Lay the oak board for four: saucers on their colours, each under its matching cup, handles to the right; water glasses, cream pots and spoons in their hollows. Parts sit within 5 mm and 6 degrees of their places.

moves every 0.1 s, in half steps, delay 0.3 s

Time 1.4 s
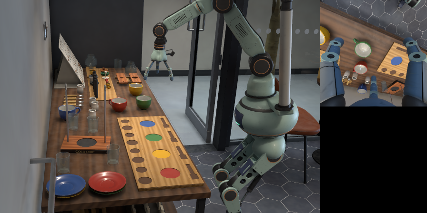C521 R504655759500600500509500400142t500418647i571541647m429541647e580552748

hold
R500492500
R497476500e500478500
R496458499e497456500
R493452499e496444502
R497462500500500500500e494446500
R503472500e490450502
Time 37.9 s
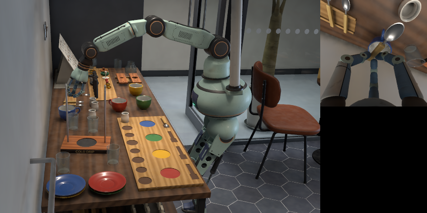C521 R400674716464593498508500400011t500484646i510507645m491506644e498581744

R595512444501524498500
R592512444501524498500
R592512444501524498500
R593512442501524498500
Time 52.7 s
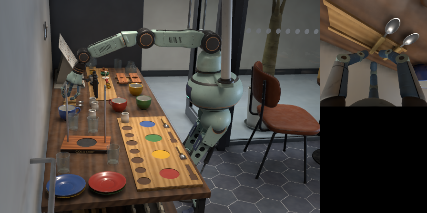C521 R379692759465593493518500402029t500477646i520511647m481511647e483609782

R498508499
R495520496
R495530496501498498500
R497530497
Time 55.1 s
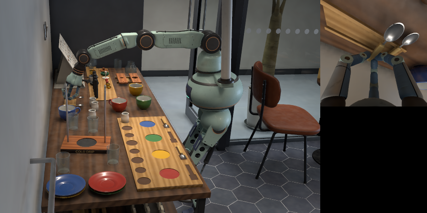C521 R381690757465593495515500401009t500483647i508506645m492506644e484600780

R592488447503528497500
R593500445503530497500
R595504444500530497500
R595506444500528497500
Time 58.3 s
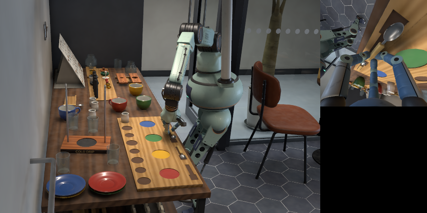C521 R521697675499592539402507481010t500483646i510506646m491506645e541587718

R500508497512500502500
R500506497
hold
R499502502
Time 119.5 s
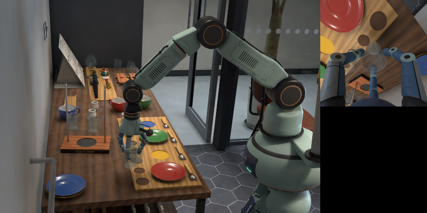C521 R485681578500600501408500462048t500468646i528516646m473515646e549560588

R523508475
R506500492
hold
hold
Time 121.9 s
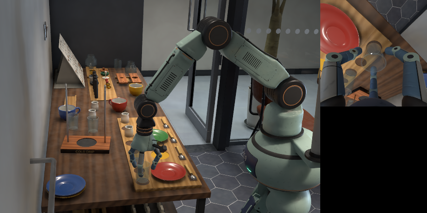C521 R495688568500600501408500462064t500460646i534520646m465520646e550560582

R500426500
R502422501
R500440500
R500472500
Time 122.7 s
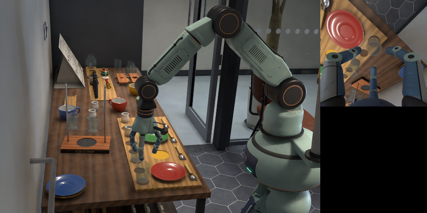C521 R495671568500600501408500462066t500459647i535520646m464520647e557550584

B510501500
B510501500
hold
hold
hold
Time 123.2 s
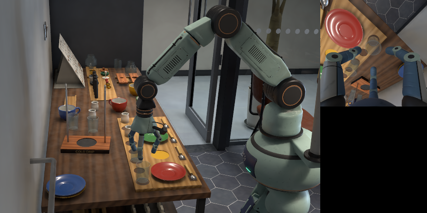C521 R492671567500600501408500462066t500459647i535520646m464520647e554550583

hold
hold
hold
hold
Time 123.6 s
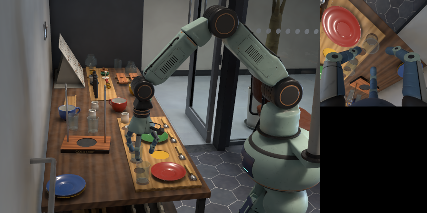C521 R492670567500600501408500462066t500459647i535520646m464520647e554550583

hold
R484486494496494505500t500506500i496498501m505498500
R465476486494488510500
R444488476489484517500
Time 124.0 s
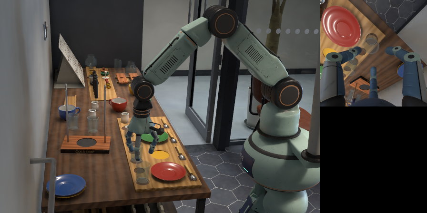C521 R492671567500600501408500462066t500459647i535520646m464520647e554550583

R426506469486480520500t500504499i495497499m505497499
R419518469486478522500t500501500i499499500m501499500
R419524466488478524500
R416528463489482522500t500499500
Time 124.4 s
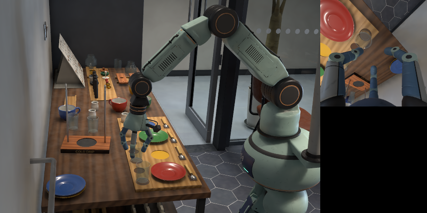C521 R482668563491599494412489453056t500465647i531518647m469518647e552552583

R413532463490484521500
R413534463491482524500
R415534465491480526500
R419532466491480529500
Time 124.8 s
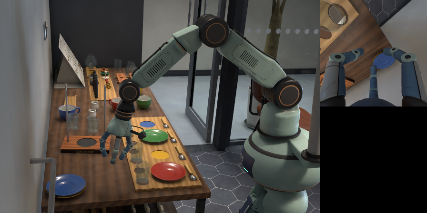C521 R463673555477596483423472442054t500465647i530517647m470517647e544563582

R421532467491480529500
R419532466493480530500
R419532466493480530500
R419532466494480532500
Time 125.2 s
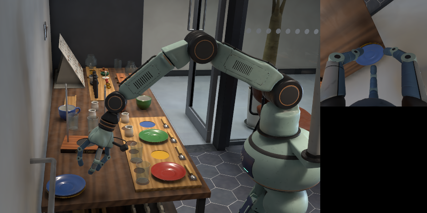C521 R444680547463589473440455434054t500465646i530517647m470517647e537578581

R422532468494482532500
R432528472494486529500
R446522478496490523500
R469512487498494514500
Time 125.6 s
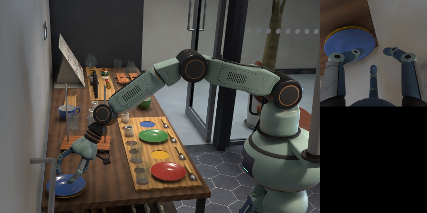C521 R426686540449578463462441429054t500465646i530517647m470517647e531598580

R490504494
hold
hold
R500502500
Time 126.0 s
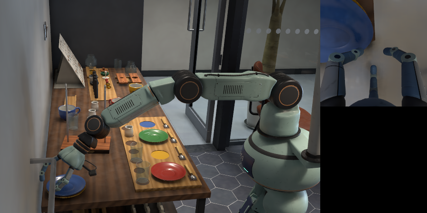C521 R416690536442570458475435428054t500465646i530517647m470517647e530609579

hold
R500502500
R498502499
hold
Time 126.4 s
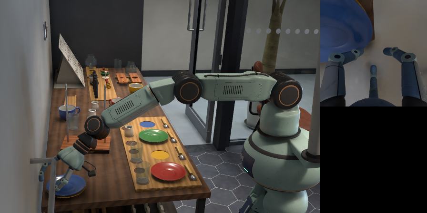C521 R416690536442570458475435428054t500465646i530517647m470517647e530609579

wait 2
Rt500504501i499500501m501500501
Rt500519502i499501504m500500504
Rt500540499i489497507m509494507
Rt500555488i484495507m514491507
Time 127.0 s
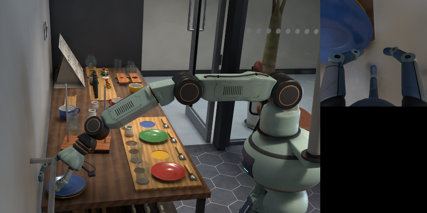C521 R416690536442569458475435428054t500465647i530517647m470517647e530610579

Rt500547483i484494504m514491504
hold
Ri493497499m507496499
Rt500506495i497499500m503498500
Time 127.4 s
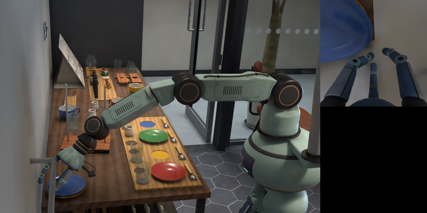C521 R416690536442569458475435428028t500513643i521516655m477513655e530610579

hold
R502512501
R502530501
R502544501
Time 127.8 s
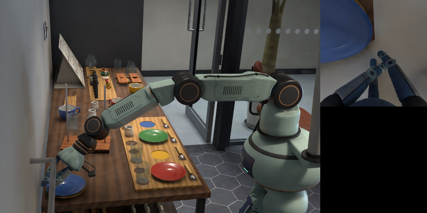C521 R416690536442569458475435428030t500532631i513513656m484508656e530610579

R500548500
R502540504
R507522511
R510508516
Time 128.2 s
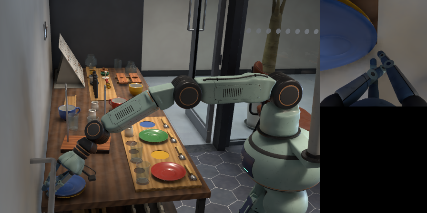C521 R417697536442570458475435428030t500534630i513513656m485508656e530618579

R512502520i502501500
R516500527
R522500536
R525498542i500498500
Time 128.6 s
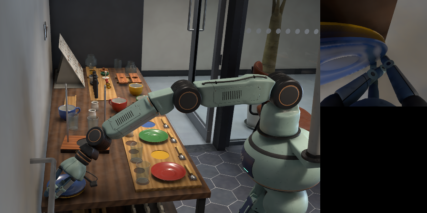C521 R418701538442569458475435428030t500534630i513513656m485508656e529616581

R526500543i499498499m500498499
R528500542i498497499
R528500544m499498500
R526500543i498497499m499498500
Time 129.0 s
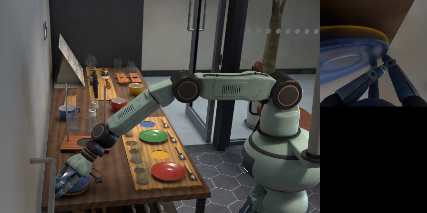C521 R423701546442569458475435428032t500534630i514514656m485509656e529606585

R525500542i498497499m500498500
R526500543i497497499
R528500542i497497499m501498499
R526500543m502498499
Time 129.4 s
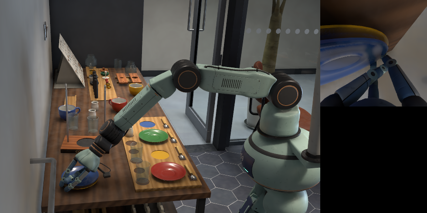C521 R428701556442569458475435428031t500534630i512512655m483508656e529599590

R525500542i498497500
R525500542498498499500m502498499
R526500543i500498500m503498499
R522502536i501499500m503498499
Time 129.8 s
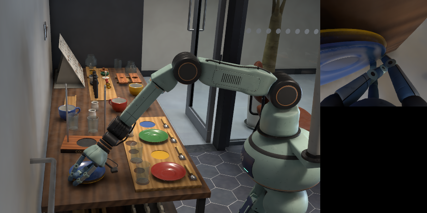C521 R434701565442569458475435428029t500534630i511511654m484508655e530594595

R515500526m502499500
R508494512i502500501
R502484501i501500501m503497499
R498470496i500501500m501499500
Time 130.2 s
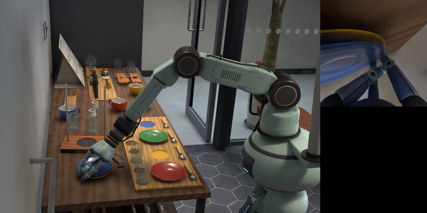C521 R439701573442569457475435428029t500534630i511511655m485508655e531591600

R497456497i501502500m499501500
R498462499i501502500
R500482500i500501500
hold
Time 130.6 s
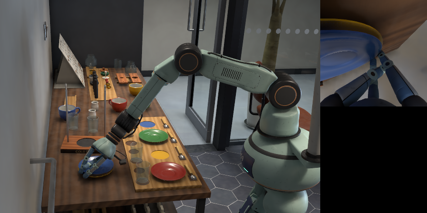C521 R439696574442569457475435428028t500534630i512511656m486507655e532585600

hold
R500488503506500492500
R503478505512500486500
R507478511513500482500
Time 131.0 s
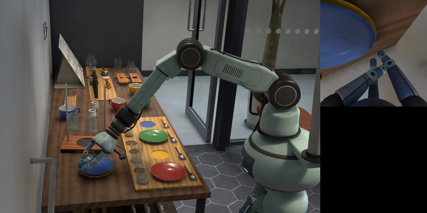C521 R439693574442569457475435428030t500534630i513513656m485508655e533584600

R507488516515500479500
R506494518519500477500
R506498518519500474500
R507502519520500473500
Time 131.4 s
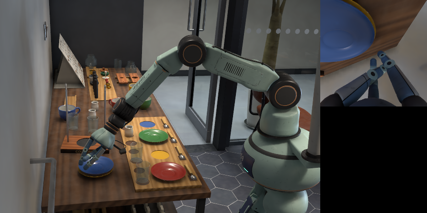C521 R441689576451578463469444423030t500534630i513513656m485508655e534579599

R509504523520500473500
R509506523520500473500
R509508523522500474500
R508508522522500474500
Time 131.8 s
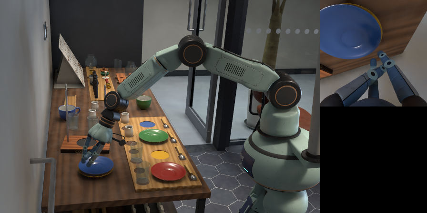C521 R443689580467591475460462416030t500534630i513513656m485508655e533582597

R509508521520500473500
R507510519519500474500
R506510518519500477500
R505506510513500485500
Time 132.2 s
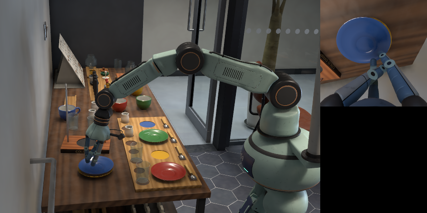C521 R445691586486598490455484412030t500534630i513513656m485508655e530591595

R503502503
hold
hold
Rt500499501i501500500
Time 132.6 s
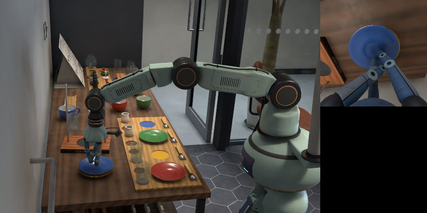C521 R447692589500600501454501411030t500534630i513513656m485508655e529602593

Rt500485512i509504502m491505502
Rt500454524i528514501m473516501
Rt500425524i546522496m461523498
Rt500406506i544521492m456526492
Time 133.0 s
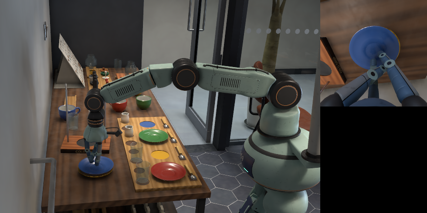C521 R447692589500600501454501411030t500530633i515513656m483509656e529601593

Rt500433495i533516491m470518492
Ri519510493m480512492
Rt500485494i509505495m490506495
Ri507504496
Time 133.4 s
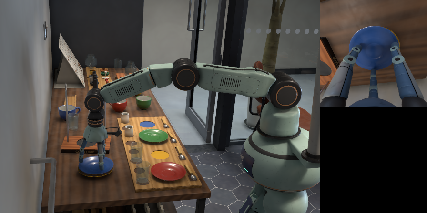C521 R447692589500600501454501411119t500433653i557533654m439535652e529601593

R500502500t500495498i508505495
R497514500
R496526499
R496532499499500502500
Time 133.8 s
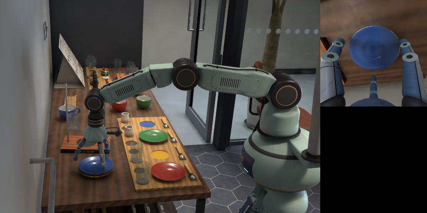C521 R447692589500600501454501411142t500419647i567539650m429541647e529602593

R498530499t500506500i496497499m505497500
R500520500t500513500i490494499m510494500
R500512500m510495500
Rt500503500i499499501m500501500
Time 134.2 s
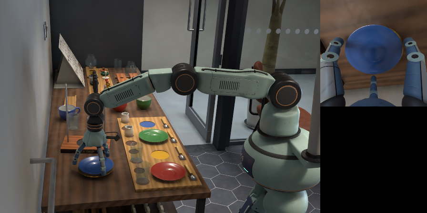C521 R446699589500600500454500411142t500419647i569540647m430540647e528607593

Rt500501502i491495505m507496503
Ri488493505m509495504
Rt500507502i485491504m512493503
Rt500509501m512493502
